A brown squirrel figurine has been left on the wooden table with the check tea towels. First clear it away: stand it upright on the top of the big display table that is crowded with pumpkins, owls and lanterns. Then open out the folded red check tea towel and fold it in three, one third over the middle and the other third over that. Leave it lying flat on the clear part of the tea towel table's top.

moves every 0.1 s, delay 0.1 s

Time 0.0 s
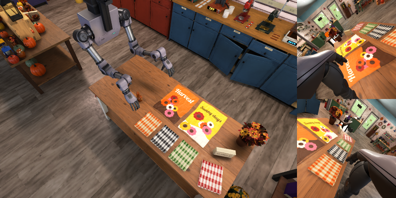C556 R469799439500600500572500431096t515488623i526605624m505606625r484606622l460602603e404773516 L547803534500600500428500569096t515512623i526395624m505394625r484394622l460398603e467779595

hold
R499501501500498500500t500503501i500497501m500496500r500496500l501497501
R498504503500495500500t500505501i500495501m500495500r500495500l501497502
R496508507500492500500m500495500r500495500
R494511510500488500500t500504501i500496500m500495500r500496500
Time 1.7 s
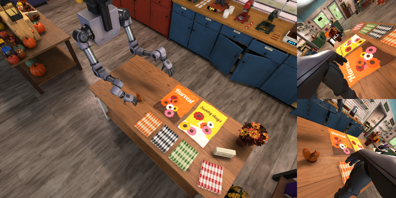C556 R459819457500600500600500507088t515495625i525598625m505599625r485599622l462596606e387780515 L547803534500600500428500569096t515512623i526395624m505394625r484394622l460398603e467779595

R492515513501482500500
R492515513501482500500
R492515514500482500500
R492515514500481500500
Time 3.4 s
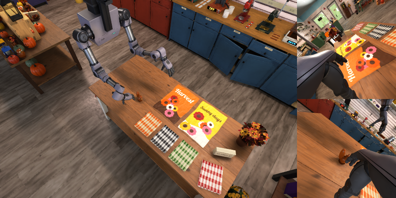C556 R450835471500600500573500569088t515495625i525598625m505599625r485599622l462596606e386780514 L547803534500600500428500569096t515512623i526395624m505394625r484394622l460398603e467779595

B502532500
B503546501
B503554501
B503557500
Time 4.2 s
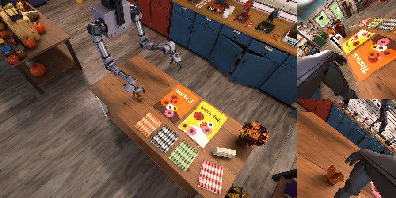C556 R476835495500600500573500569088t515495625i525598625m505599625r485599622l462596606e411780538 L573803558500600500428500569096t515512623i526395624m505394625r484394622l460398603e492779619

hold
hold
hold
hold
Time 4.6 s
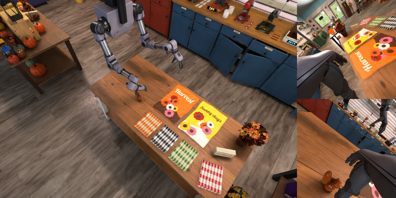C556 R479835498500600500573500569088t515495625i525598625m505599625r485599622l462596606e415780541 L576803561500600500428500569096t515512623i526395624m505394625r484394622l460398603e496779622

hold
hold
R500509500t500501500i500497500m500498500r500498500l500502499
R500520500500501500500t500504500i499494500m500495500r500495500l500499500
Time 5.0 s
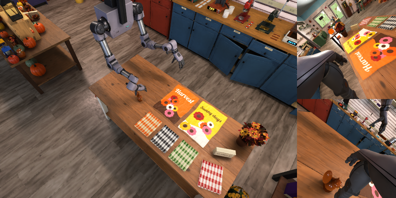C556 R479835498500600500573500569088t515495625i525598625m505599625r485599622l462596606e415780541 L576803561500600500428500569096t515512623i526395624m505394625r484394622l460398603e496779622

R500530501t500508500i499494500m500495500r501492500l501496502
R500534501t500504500i499494500m500495500r500495500l501495503
R500536501500501500500t500503500m500495500r500495500l501493503
R500534500t500503500m500495500l500498501
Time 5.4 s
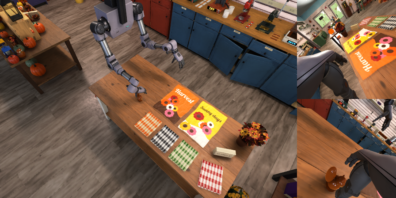C556 R479849498500600500573500568074t515502625i524590625m505592625r485592622l462592608e417779539 L576803561500600500428500569096t515512623i526395624m505394625r484394622l460398603e496779622

R500532500499501500500t500508500i500495500m500498500l501497501
R500527500t500499500i500499500m500499500
R500522501t500500499m500499500
R500518500
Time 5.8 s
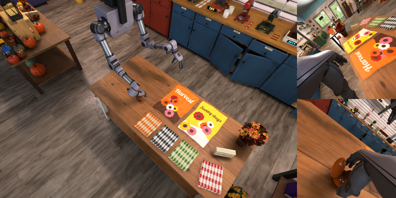C556 R479860498499600500574500567066t515506625i524586625m505589625r485589622l463589609e420777536 L576803561500600500428500569096t515512623i526395624m505394625r484394622l460398603e496779622

R500510500t500501500
R500503499
hold
hold
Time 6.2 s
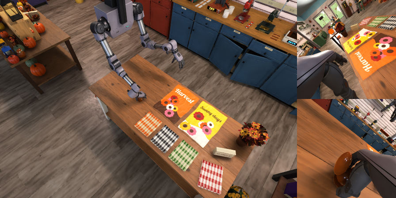C556 R479865498500600500574500567068t515505625i524588625m505588625r485589622l463588609e422776534 L576803561500600500428500569096t515512623i526395624m505394625r484394622l460398603e496779622

Rt500501500i500497500m500498500r500498500l500498500
Rt500504500i499494500m500495500r500495500l501495500
Rm500495500l501495500
Rt500504500i499495500m500495500r500495500l501495500
Rt500504500i499495500m500495500r500495500l501495500
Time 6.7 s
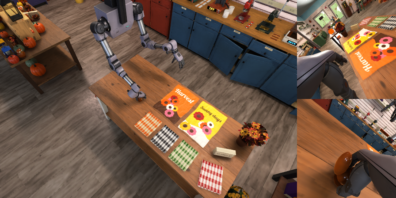C556 R479865498500600500574501567058t515509625i524581625m505583625r486584622l465582609e422776534 L576803561500600500428500569096t515512623i526395624m505394625r484394622l460398603e496779622

Rt500504500i500495500m500495500r500495500l501495500
Rt500504500i500495500m500495500r500495500l501495500
Rt500504500i500495500m500495500r500495500l501495500
Rt500499500i500501500m500495500r500495500l501495500
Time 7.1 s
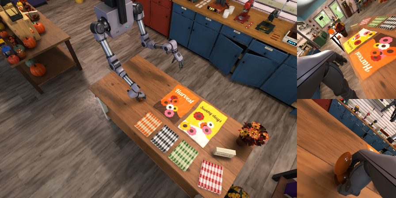C556 R479865498500600500574501567050t515512625i523577625m505577625r486578622l466576609e422776534 L576803561500600500428500569096t515512623i526395624m505394625r484394622l460398603e496779622

Ri500501500m500495500r500495500l501495500
Rt500501500i500499500m500499500r500495500
Rt501516498i499492499m500498499r500496500
Rt502531494i499485497m500495498
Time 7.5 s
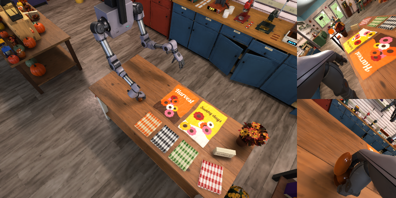C556 R479865498500600500574501567049t515511625i523576625m505574626r487572622l467571609e422776534 L576803561500600500428500569096t515512623i526395624m505394625r484394622l460398603e496779622

Rt503539490i498481496m500490497
Rt503536490m500489497
Rt504537489i498477494m500486496r500497500l500498500
Rl501497500
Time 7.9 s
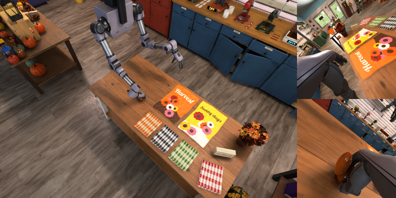C556 R479865498500600500574500567044t514516624i523576625m505575625r487570622l467571609e422776534 L576803561500600500428500569096t515512623i526395624m505394625r484394622l460398603e496779622

hold
hold
R500490501t505537489r500495499
R500478500
R498467498500501499500
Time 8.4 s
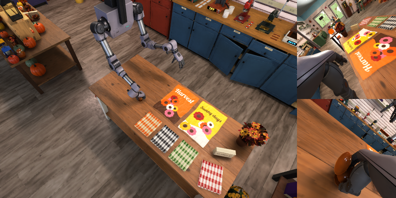C556 R479861498499600500574501567043t514517624i523576625m505574625r487567622l468568609e420777536 L576803561500600500428500569096t515512623i526395624m505394625r484394622l460398603e496779622

R494463494500504499500t505536489r500499499
R485468487500509500500
R475476480501515501500
R469486475501518500500t505536489r500497500
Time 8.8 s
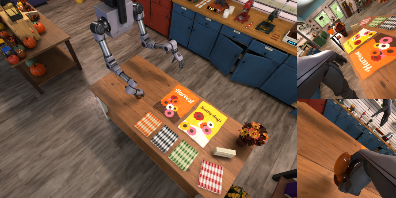C556 R475849495500600499580500560043t514517624i523576625m505574625r487567621l468568609e412780539 L576803561500600500428500569096t515512623i526395624m505394625r484394622l460398603e496779622

R467492473500519500500
R468496474500519500500
R468496474500519500500r500501500
R467497473500519500500
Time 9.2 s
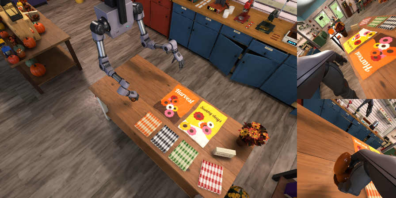C556 R461845484500600500594500535043t515516624i523576625m505574625r488566622l468568609e396781536 L576803561500600500428500569096t515512623i526395624m505394625r484394622l460398603e496779622

R468497474500519500500
R468496474500520500500t505536489r500497499
R467496474500519500500
R467496474499519500500
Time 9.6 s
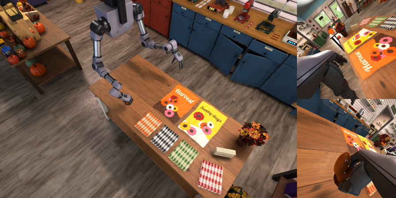C556 R447844473500600501600500508043t515516624i523576625m505574625r488566621l468568609e380778532 L576803561500600500428500569096t515512623i526395624m505394625r484394622l460398603e496779622

R468496474499519500500
R468496474500519500500
R467496474500519500500
R467496474500519500500
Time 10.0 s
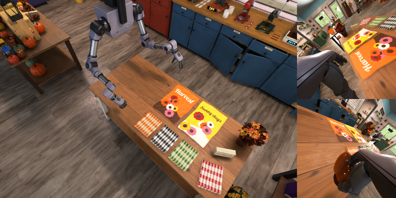C556 R433842462500600501598500480043t516516624i523576625m505574625r488566621l468568609e367773529 L576803561500600500428500569096t515512623i526395624m505394625r484394622l460398603e496779622

R468497474499519500500
R468497474499519500500
R468496474500519500500
R467496473500520500500
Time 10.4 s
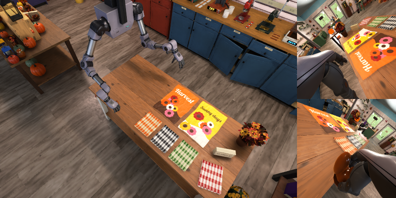C556 R420841451500600500588500453043t516516624i523576625m505574625r488566621l468568609e358767526 L576803561500600500428500569096t515512623i526395624m505394625r484394622l460398603e496779622

R467496474500519501500
R467496475500519501500
R468496474499519500500
R468496473499519500500
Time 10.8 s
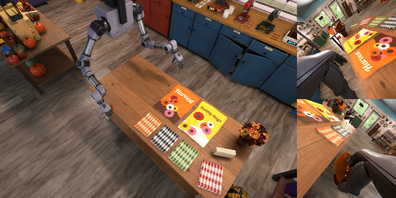C556 R406840440500600501572500430043t516516624i523576625m505574625r488566621l468568609e353762523 L576803561500600500428500569096t515512623i526395624m505394625r484394622l460398603e496779622

R467496474500520500500t503536489r500499500
R468496474500520500500
R468496474500519501500
R470496475499518501500
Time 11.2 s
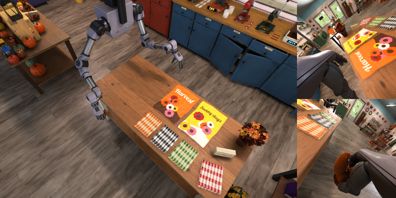C556 R392838429501600501549500413043t515516624i523576625m505574625r488566621l468568609e351759520 L576803561500600500428500569096t515512623i526395624m505394625r484394622l460398603e496779622

R474496478499516500500
R481498485500511500500
R488498490500507501500
R494499495
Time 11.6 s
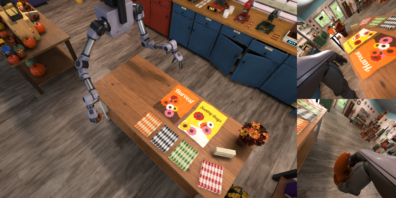C556 R382837421500600500531500405043t515516624i523576625m505574625r488566621l468568609e352758516 L576803561500600500428500569096t515512623i526395624m505394625r484394622l460398603e496779622

hold
hold
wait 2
B500499499
B497498492
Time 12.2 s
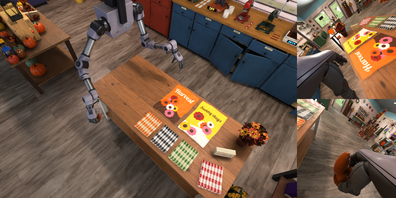C556 R381837420500600500529500404043t515516624i523576625m505574625r488566621l468568609e353758516 L576803561500600500428500569096t515512623i526395624m505394625r484394622l460398603e496779622

B492496480
R498499500 B486493464
B481490451
B476487439
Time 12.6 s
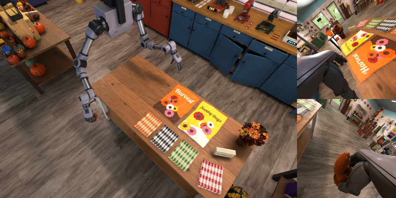C556 R364837425500600500522500402043t515516624i523576625m505574625r488566621l468568609e339758525 L568803552500600500433500574096t515512623i526395624m505394625r484394622l460398603e491779617

B473486432
B472486428
B471486426
B472487428
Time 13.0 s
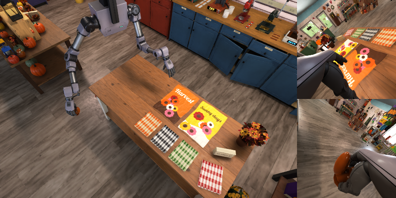C556 R316837446500600500502500400043t515516624i523576625m505574625r488566621l468568609e311758549 L542803528500600500450500586096t515512623i526395624m505394625r484394622l460398603e480779607

R500500500500501500500 B474487433
B477488441
B481490452
B487494466
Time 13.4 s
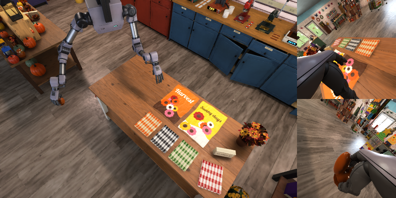C556 R279837471500600500484500401043t515516624i523576625m505574625r488566621l468568609e296758570 L516803513500600500465500594096t515512623i526395624m505394625r484394622l460398603e470779603

B493497480
B497498491
B498495488
B494489474
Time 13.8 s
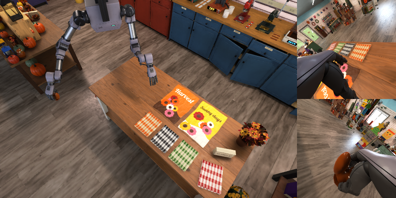C556 R266837483500600500477500403043t515516624i523576625m505574625r488566621l468568609e289758580 L506803509500600500472500596096t515512623i526395624m505394625r484394622l460398603e466779601

B490483458
B486478445
B484475436
B482473428
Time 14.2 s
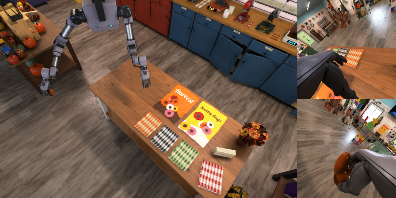C556 R245837500500600500466500406043t515516624i523576625m505574625r488566621l468568609e279758594 L486803500500600500482500598096t515512623i526395624m505394625r484394622l460398603e457779596

B481472424
B481472428
B482474432
B485477439
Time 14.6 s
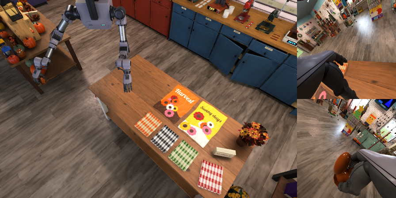C556 R205837546500600500445500417043t515516624i523576625m505574625r488566621l468568609e259758633 L439803488500600500506500600096t515512623i526395624m505394625r484394622l460398603e431779588

B488481449
B491485462
B494491477
B498496489
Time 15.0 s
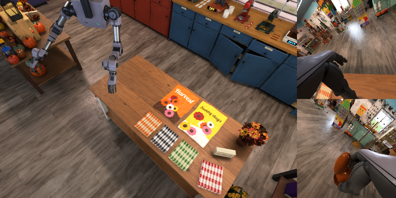C556 R189837574500600500435500424043t515516624i523576625m505574625r488566621l468568609e255758650 L413803487500600500519500598096t515512623i526395624m505394625r484394622l460398603e421779586

B500496489
B500491478
B499483462
B499477448
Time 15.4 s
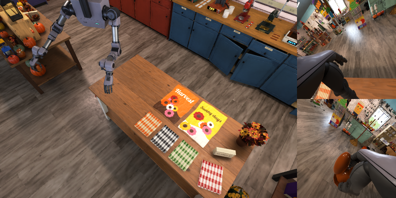C556 R185837583500600500431500427043t515516624i523576625m505574625r488566621l468568609e253758656 L405803485500600500524500597096t515512623i526395624m505394625r484394622l460398603e417779585

B498473438
B498469430
B497467426
B497468425
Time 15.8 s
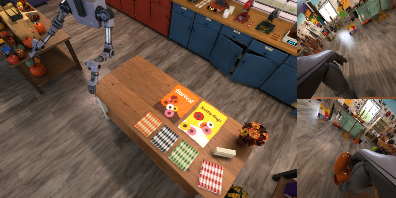C556 R165837626500600500418500443043t515516624i523576625m505574625r488566621l468568609e247758687 L361803486500600500543500590096t515512623i526395624m505394625r484394622l460398603e390779581

B497470429
B498472434
B498475443
B499480454
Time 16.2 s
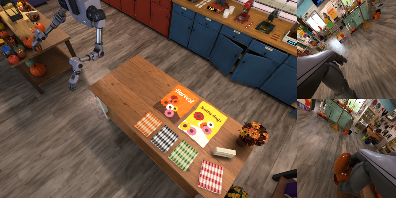C556 R156837667500600500409500459043t515516624i523576625m505574625r488566621l468568609e247758709 L323803494500600500558500581096t515512623i526395624m505394625r484394622l460398603e372779582

B499487469
B500493484
B501497492
B503495486
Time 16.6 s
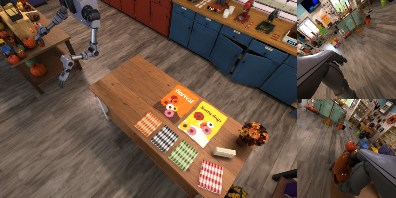C556 R154837691500600500405500468043t515516624i523576625m505574625r488566621l468568609e249758723 L302803502500600500566500575096t515512623i526395624m505394625r484394622l460398603e360779584

B506489471
B509482456
B511477444
B512473434
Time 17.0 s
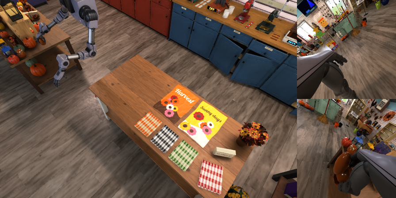C556 R153837710500600500403500477043t515516624i523576625m505574625r488566621l468568609e251758735 L283803507500600500573500568096t515512623i526395624m505394625r484394622l460398603e345779584

B513471428
B513470425
B513470426
B512472430
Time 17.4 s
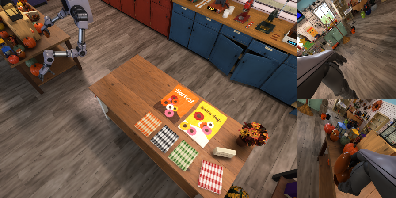C556 R156837748500600500400500496043t515516624i523576625m505574625r488566621l468568609e256758752 L246803525500600500585500553096t515512623i526395624m505394625r484394622l460398603e324779588

B512475437
B510478445
B508483457
B505489472
